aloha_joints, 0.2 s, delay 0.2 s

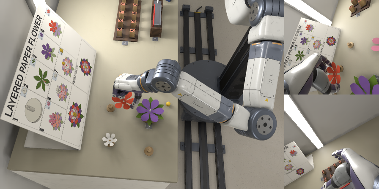R joints 104 33 -82 136 -123 90 -17, 457 0 261, 37 70 -61, 77 -59 -22, 96, tips 15 -12 123, 21 106 124, 4 106 125, -13 107 122, -28 104 102. L joints 3 62 14 113 64 -73 -25, 504 454 91, 22 29 -93, -83 55 -2, 38, tips 15 -10 124, 15 -83 125, 6 -44 72, -10 -40 65, -22 -39 59. Torso joints 629. Camera 446 832 856, 0 -46 -89, -100 -7 4
[0.046, 1.085, 0.251, 1.980, 1.113, -1.268, -0.441, 0.40, 0.015, -0.010, 0.124, 0.015, -0.083, 0.125, 0.006, -0.044, 0.072, -0.010, -0.040, 0.065, -0.022, -0.039, 0.059, 1.811, 0.584, -1.433, 2.374, -2.138, 1.578, -0.292, 1.00, 0.015, -0.012, 0.123, 0.021, 0.106, 0.124, 0.004, 0.106, 0.125, -0.013, 0.107, 0.122, -0.028, 0.104, 0.102, 0.629]

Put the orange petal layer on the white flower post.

[-0.224, 0.999, 0.618, 2.008, 1.417, -1.383, -0.908, 0.39, 0.015, -0.010, 0.124, 0.015, -0.083, 0.125, 0.006, -0.044, 0.072, -0.010, -0.040, 0.064, -0.022, -0.039, 0.058, 1.810, 0.583, -1.435, 2.375, -2.140, 1.579, -0.290, 1.00, 0.015, -0.012, 0.123, 0.021, 0.106, 0.124, 0.004, 0.106, 0.125, -0.013, 0.107, 0.122, -0.028, 0.104, 0.102, 0.630]
